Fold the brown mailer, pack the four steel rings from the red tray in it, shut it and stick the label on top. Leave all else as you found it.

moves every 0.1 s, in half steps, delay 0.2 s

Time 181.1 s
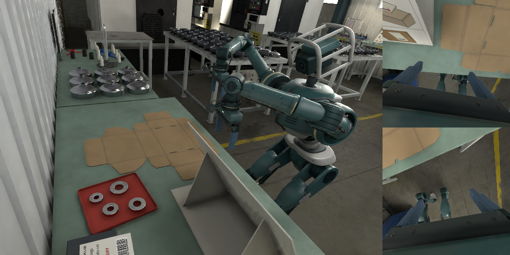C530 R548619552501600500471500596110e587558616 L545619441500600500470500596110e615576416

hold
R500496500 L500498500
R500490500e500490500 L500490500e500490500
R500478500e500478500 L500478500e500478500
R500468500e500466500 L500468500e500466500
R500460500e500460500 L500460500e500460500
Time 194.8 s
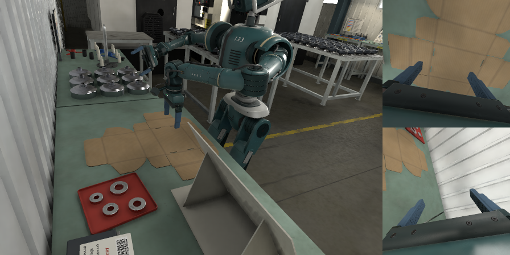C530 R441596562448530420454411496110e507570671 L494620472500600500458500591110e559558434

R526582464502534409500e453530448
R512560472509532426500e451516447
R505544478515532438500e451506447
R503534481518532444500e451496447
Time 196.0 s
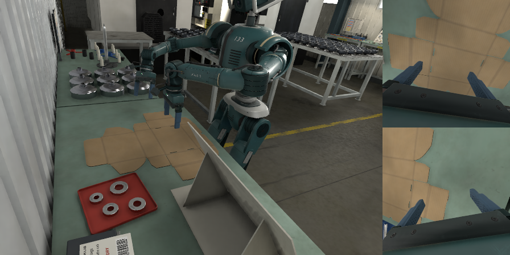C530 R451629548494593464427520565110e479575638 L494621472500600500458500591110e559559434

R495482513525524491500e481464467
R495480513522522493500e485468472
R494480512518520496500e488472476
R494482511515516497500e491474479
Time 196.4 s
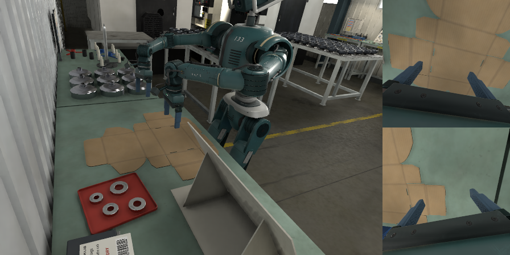C530 R450626550499599484443512581110e474567631 L494621472500600500458500591110e559558434

R495484509514512498500e493480483
R496486507512510499500e494480486
R499492506507508499500
hold
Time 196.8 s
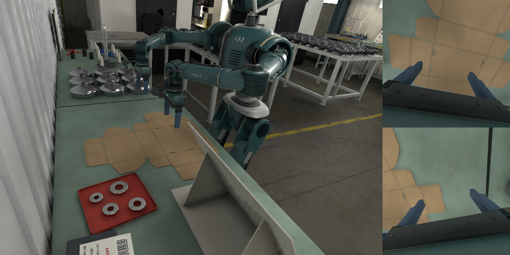C530 R449622552500600497454503589110e472561626 L494620472500600500458500591110e559558434

R499498502
hold
R500500500
hold
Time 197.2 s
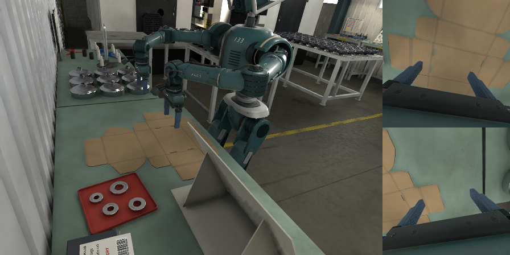C530 R448621553500600500457500590110e471560625 L494620472500600500458499591110e559559434

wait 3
R501500498
hold
hold
L501546498498500499460
L505592496
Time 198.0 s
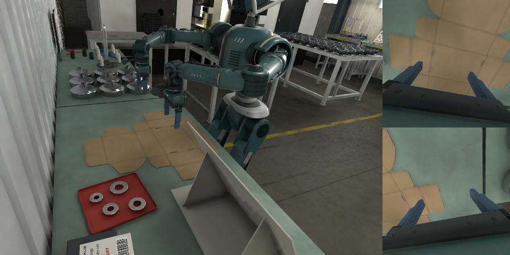C530 R448621553500600500457500590110e471560625 L494621472500600501458499591110e559559434

L505612494500500500500
L505606496
L503582499
L502558501
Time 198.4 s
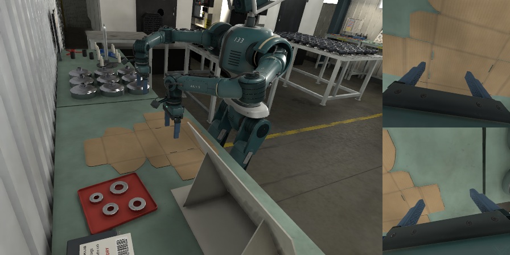C530 R448621553500600500457500590110e471560625 L494636471501600500457500590092e558566435

L500540500
R500500500500500500460 L496528503e494508508
R500500500500500500460 L480516517e478502516
R500500500500500500460 L464506531
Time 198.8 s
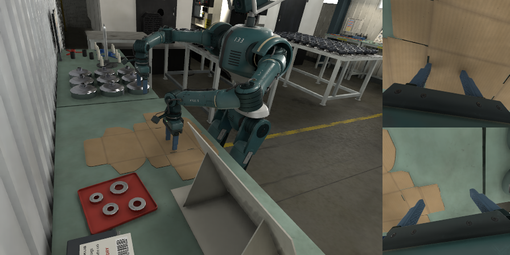C530 R448621553500600500457500590110e471560625 L495650471500600500457500591070e558573437

R499502502500500500460 L453504539
R497502501500500500460 L449504541
R498500499500500500460 L449504541
R500500500500500500460 L450504539
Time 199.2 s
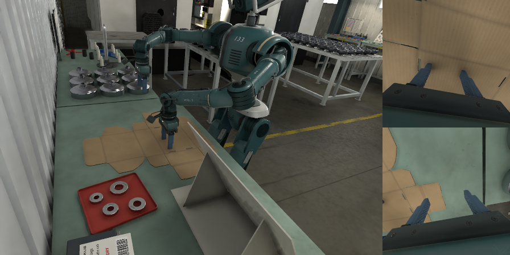C530 R449620553500600500457500590083e471559625 L490652475500600500458500591069e551574441

R500500500500500500460 L453504539
R498500499500500500460 L450504539
R498500499501500498460 L450504539
R500500500501500498466 L456504538
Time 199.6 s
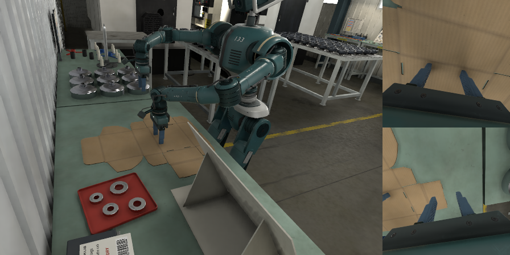C530 R449620553500600500457500590043e471559625 L478652485501600500457500591070e541576450

R500502500500500500500 L470504523
R496504498 L489502508
R481520493 L498490499e497488496
R465536484 L500478491499500502460
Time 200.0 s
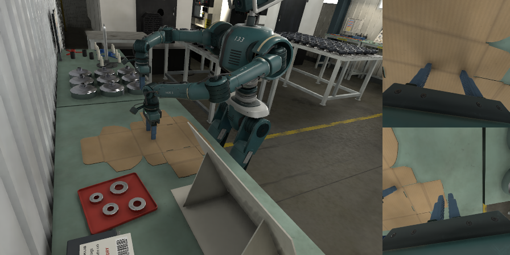C530 R448620553500600500457500590007e471559625 L470652492501600501458500591070e534577460

R457546480 L497476458499500502460
R455544479 L497484424500500500460
R457544480 L496488408500500500460
R457544480 L495488405500500500460
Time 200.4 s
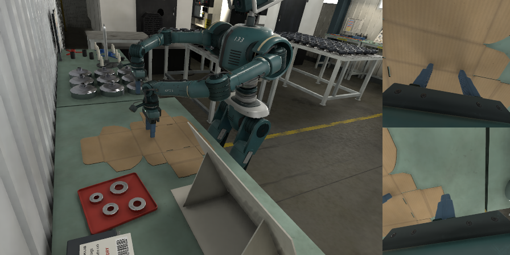C530 R442627551500600500457500590000e470562620 L469649489500600500458500591057e535574457

R457546480 L495488405500500500460
R455546479 L495488405e512486481
R457546480 L497490406
R460542481 L496490412
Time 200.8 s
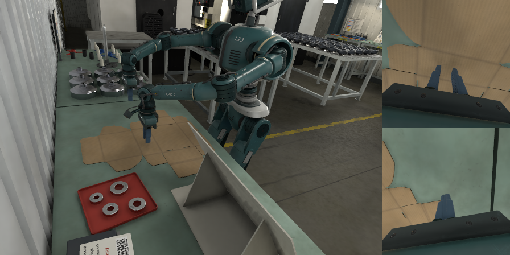C530 R433637546501600500457500590000e470567610 L468646468500600500458500591021e539573451

R474524489 L498494447
R489508494 L499498481
hold
hold
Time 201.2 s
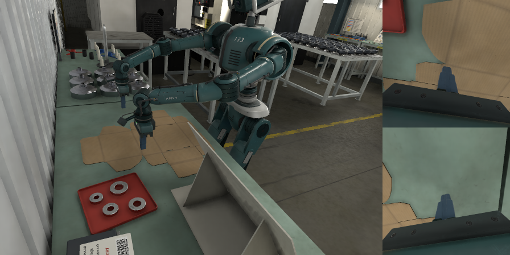C530 R425645542501600500457500590000e471572599 L468644451500600501458499591000e541571449

R525502477 L527502478
R553504455 L554504456
R566504442e503502486 L570506444500498500500
R565504444e502498479 L568508448
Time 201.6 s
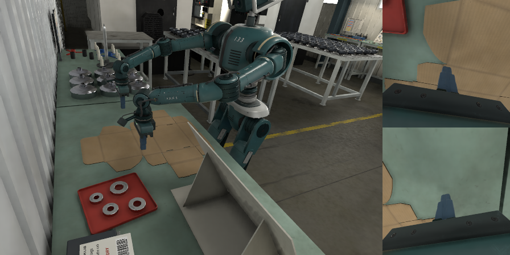C530 R425645542500600500457500590000e471572599 L468644451500600500458500591000e542571448

R563506445 L565508448
R558508449 L562510451
R537516468 L538518470
R514526487 L512526490
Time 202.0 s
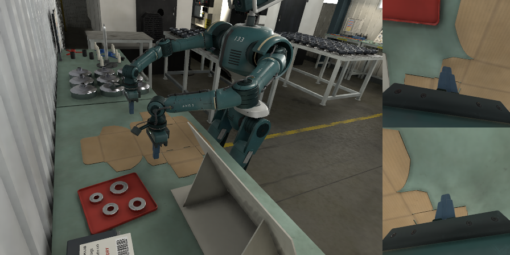C530 R439646530500600500457500590000e472572595 L482645440500600500457500590000e557571437

R501532498 L497530501
R497528501 L497526501
R500516500500498500500 L500516500e496500503
hold
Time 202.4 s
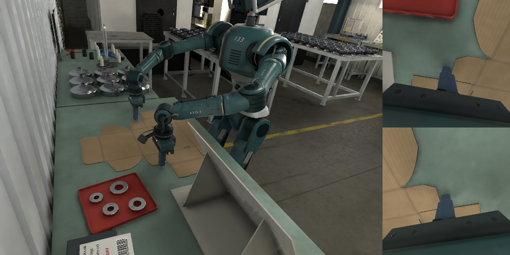C530 R446651524500600500457500590000e473575592 L488651435500600500457500590000e560573435

hold
L500500500
hold
L500504500
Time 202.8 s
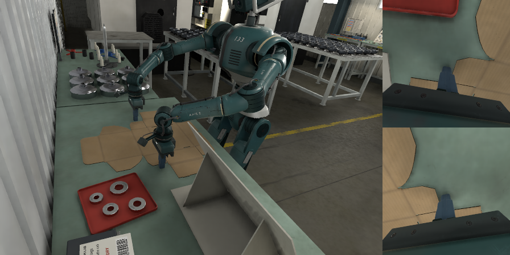C530 R446653524500600500457500590000e474576591 L489653435500600500457500590000e560573436

L498508499
hold
hold
R504504493 L498506504
R506502488 L496502507
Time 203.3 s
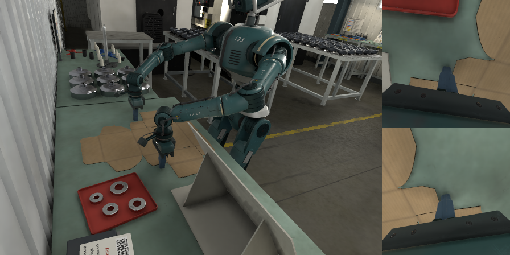C530 R446653524500600500457500590000e474576591 L489653435500600500457500590000e559573436

R509502482 L494502512
R507502486 L493502514
L494502511
R501502498 L495502506
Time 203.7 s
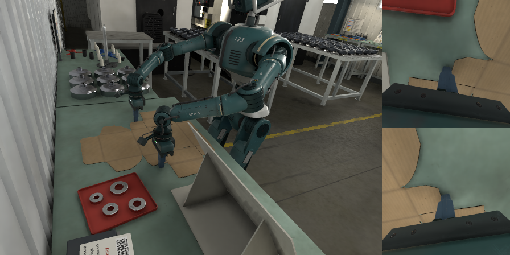C530 R447653522500600500456500590000e474577590 L488653436500600500457500590000e559573436

R493502505 L488502514
R482502513 L476502524
R468502526 L461502536
R456502536 L451502547
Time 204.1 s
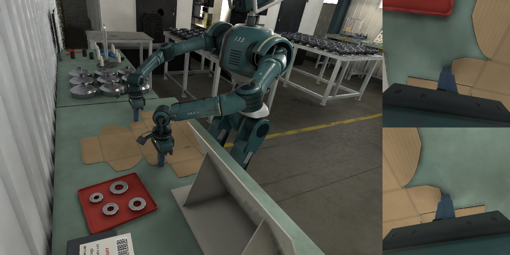C530 R447653522500600500456500590000e474577589 L488653436501600499457501590000e558573437

R449502541e495494518 L445502550
R448502543e494492515 L443502554
R448502543 L443502554
R453502539 L447500549
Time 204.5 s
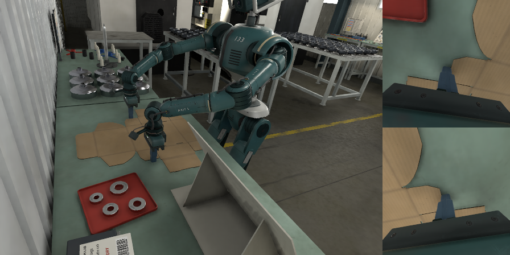C530 R437653530500600500457499590000e473576592 L478653445501600500457501590000e550574442

R465502529 L457500539
R475502521 L468500531
R487502511 L481500519
hold
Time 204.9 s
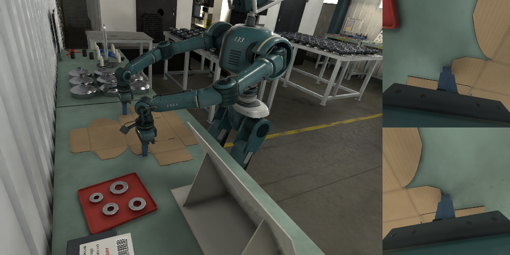C530 R428653538500600500457500590000e473576594 L469653452501600499457501590000e541576451

hold
hold
R505500496500502500500
R507500495 L495500506502502501500
hold
